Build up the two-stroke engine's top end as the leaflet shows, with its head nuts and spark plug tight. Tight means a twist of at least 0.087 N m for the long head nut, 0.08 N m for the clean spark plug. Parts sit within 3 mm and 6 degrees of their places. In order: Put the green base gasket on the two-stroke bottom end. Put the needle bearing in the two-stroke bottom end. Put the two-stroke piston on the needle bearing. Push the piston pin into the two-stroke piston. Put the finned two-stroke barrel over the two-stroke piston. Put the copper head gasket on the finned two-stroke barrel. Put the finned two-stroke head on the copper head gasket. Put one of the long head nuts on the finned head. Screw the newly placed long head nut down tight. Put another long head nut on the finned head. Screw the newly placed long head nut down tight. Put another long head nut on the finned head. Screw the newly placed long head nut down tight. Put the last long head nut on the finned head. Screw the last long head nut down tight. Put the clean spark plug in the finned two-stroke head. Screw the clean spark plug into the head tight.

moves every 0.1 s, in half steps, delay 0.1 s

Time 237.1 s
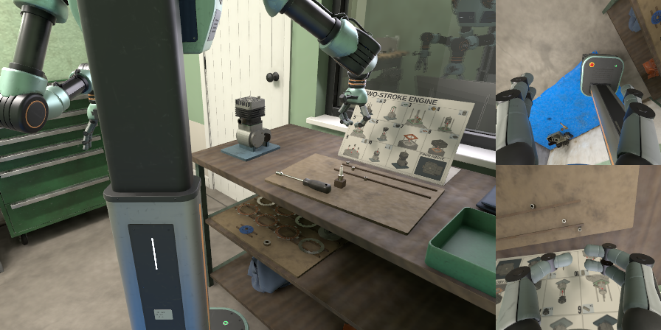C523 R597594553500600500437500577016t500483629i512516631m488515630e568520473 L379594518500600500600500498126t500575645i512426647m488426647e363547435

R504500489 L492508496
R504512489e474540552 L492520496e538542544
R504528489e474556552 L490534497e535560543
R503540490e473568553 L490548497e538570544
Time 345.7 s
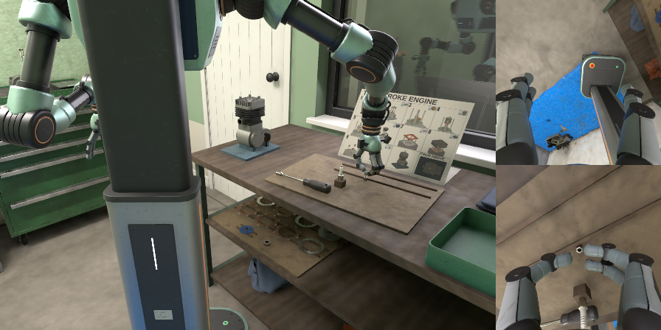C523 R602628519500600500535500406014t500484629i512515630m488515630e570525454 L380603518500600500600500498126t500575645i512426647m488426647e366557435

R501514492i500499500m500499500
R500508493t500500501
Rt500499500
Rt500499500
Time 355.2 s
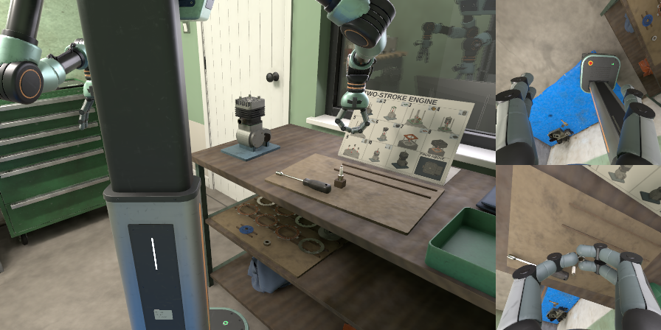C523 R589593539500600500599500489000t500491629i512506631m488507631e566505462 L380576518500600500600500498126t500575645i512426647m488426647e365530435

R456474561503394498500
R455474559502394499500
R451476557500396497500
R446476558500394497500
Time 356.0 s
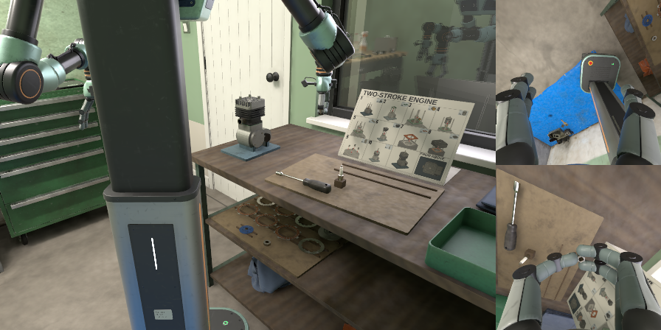C523 R566583566501600500512500599000t500491629i512506631m488507631e549520483 L380576518500600500600500498126t500575645i512426647m488426647e365530435

R431478545502396499500
R430478543502396499500
R424478542500392500500
R422476539500392500500
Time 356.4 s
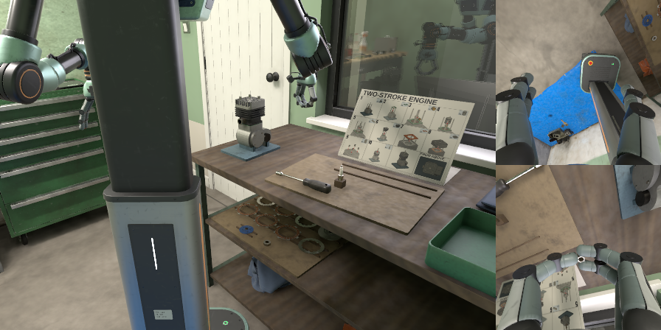C523 R551578577501600500440500580000t500491629i512506631m488507631e537524493 L380576518500600500600500498126t500575645i512426647m488426647e365530435

R421476538500394500500
R422474539502396499500
R420474540502394499500
R417472540502392499500
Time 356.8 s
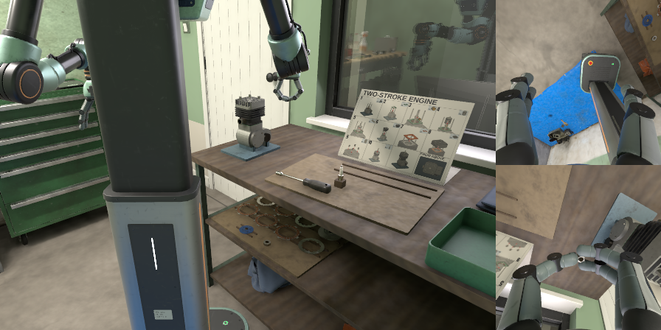C523 R535574586500600500401500515000t500491629i512506631m488507631e523525502 L380576518500600500600500498126t500575645i512426647m488426647e365530435

R411474538502392499500
R405478534503396498500
R397482530503400498500
R395488524502408499500
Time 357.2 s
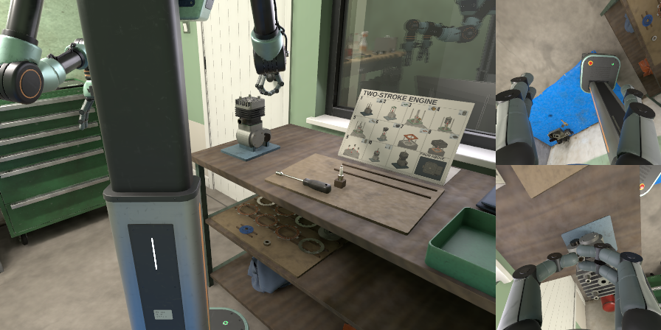C523 R516570593501600500418501442000t500491629i512506631m488507631e507524510 L380576518500600500600500498126t500575645i512426647m488426647e365530435

R406496519503422500500
R425502514504438499500
R456508508504462499500
R480510503503482500500
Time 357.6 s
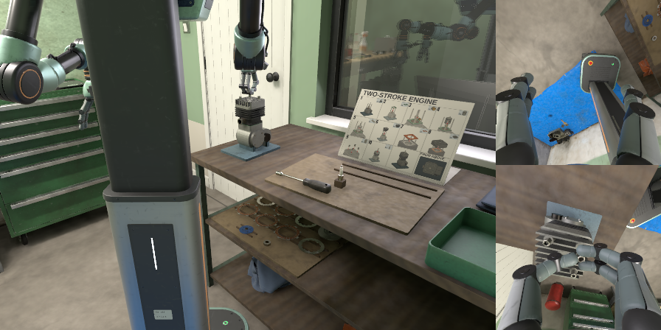C523 R498570597501600500458501409000t500491629i512506631m488507631e496522512 L379576518500600500600500498126t500575645i512426647m488426647e365530434

R493506500
hold
R498490501504500499500
hold
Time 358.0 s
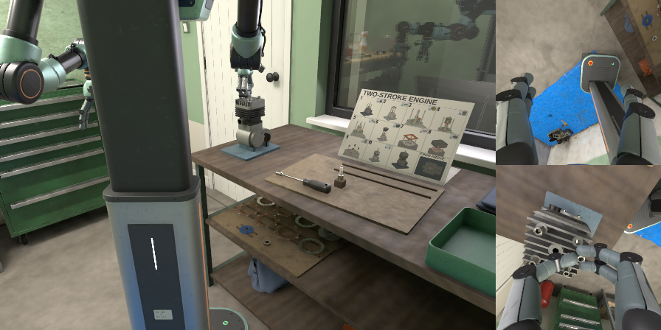C523 R497573597500600500462500408000t500491629i512506631m488507631e496522512 L380576518500600500600500498126t500575645i512426647m488426647e365530435

hold
hold
hold
hold
R497488502
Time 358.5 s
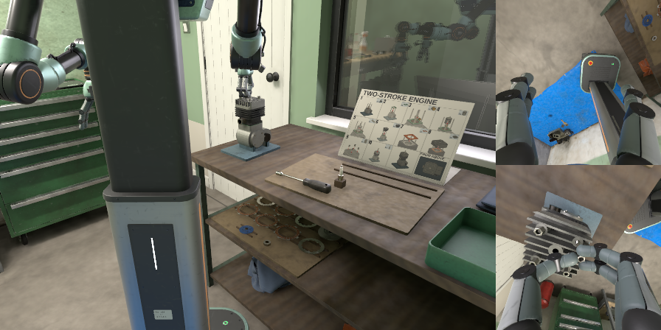C523 R497573597500600500462500408000t500491629i512506631m488507631e496522512 L379576518500600500600500498126t500575645i512426647m488426647e365530435

R498486504
hold
R498486504
hold
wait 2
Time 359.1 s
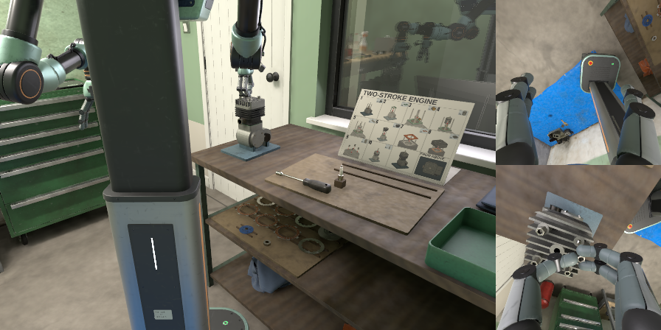C523 R498573598500600499462500408000t500491629i512506631m488507631e496522513 L379576518500600500600500498126t500575645i512426647m488426647e365530435

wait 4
R508492497
R518494494506500501500
R515496496
R503496500
R497496502
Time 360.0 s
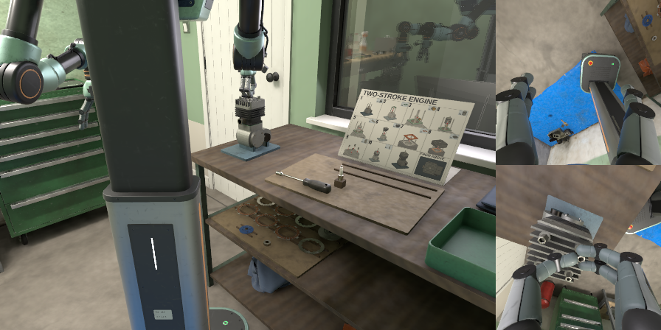C523 R501574597500600500462500408000t500491629i512506631m488507631e498523512 L380576518500600500600500498126t500575645i512426647m488426647e365530435

R496496501
R496496501
R497496502
R497494502
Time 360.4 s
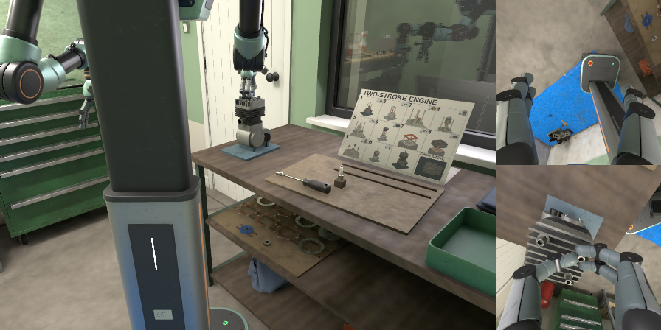C523 R500575597500600500462500408000t500491630i512506631m488507631e498523511 L379576518500600500600500498126t500575645i512426647m488426647e365530435

R497492502504506499500
R496492501506546501500
R497490500506590501500
R497490500506612501500
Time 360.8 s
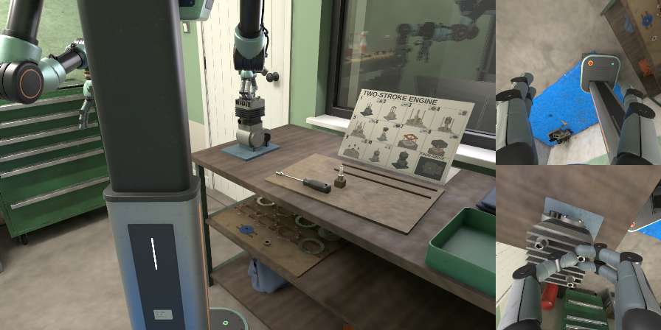C523 R501576597500600500442500419000t500491630i512505630m488507631e498523511 L380576518500600500600500498126t500575645i512426647m488426647e365530435

R497490500503616500500
R496490498503616500500
R496490498506616501500
R494490499506618501500
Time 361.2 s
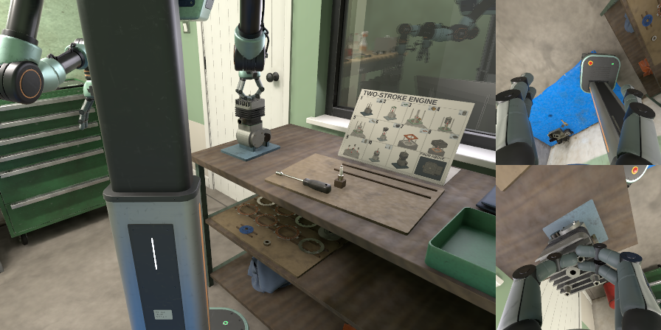C523 R501576596500600500401500489000t500491630i512505630m488506630e498524510 L380576518500600500600500498126t500575645i512426647m488426647e365530435

R494490499504618502500
R494490499504614502500
R493492500503616500500
R493492500503618500500
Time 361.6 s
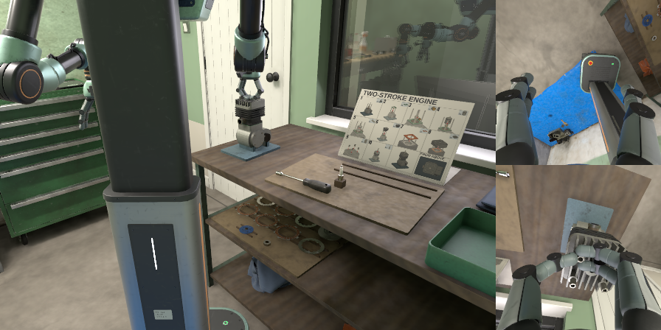C523 R501576596500600501427500568000t500491630i512505630m488506631e498524510 L380576518500600500600500498126t500575645i512426647m488426647e365530435

R493490500506616501500
R491490502506618501500
R492492503504614502500
R492492503504614502500
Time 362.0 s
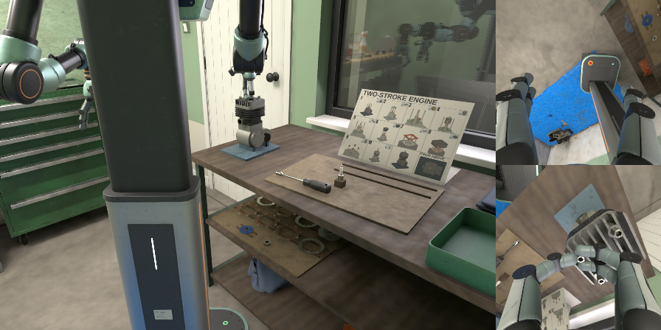C523 R500576595500600501504499600000t500491630i512505630m488506631e498524510 L380576518500600500600500498126t500575645i512426647m488426647e365530435

R492490503503618500500
R494490505503616500500
R494490505504618502500
R495490506506616501500
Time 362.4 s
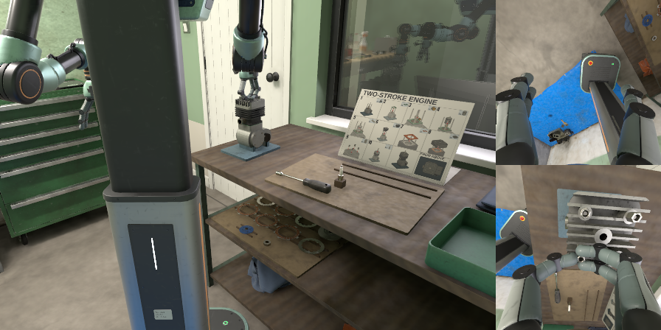C523 R500576596500600500578500563000t500491630i512505630m488507631e498524510 L379576518500600500600500498126t500575645i512426647m488426647e365530435

R496490505506616501500
R496490505504616502500
R498490507504616502500
R499490506503616500500
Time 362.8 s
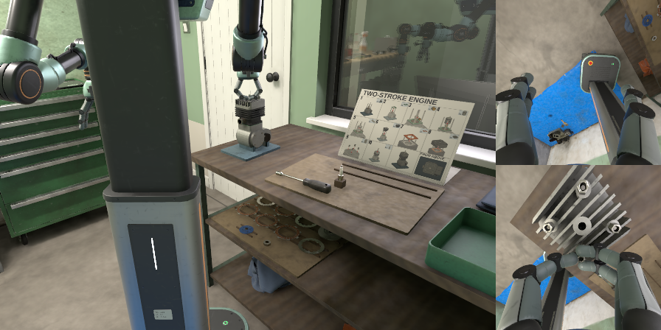C523 R499576596500600501599501483000t500491630i512505630m488507631e498524511 L379576518500600500600500498126t500575645i512426647m488426647e365530435

R499488506503618500500
R499488506504618502500
R501488504506612501500
R500488503504574499500t500500499i500501500m500501499
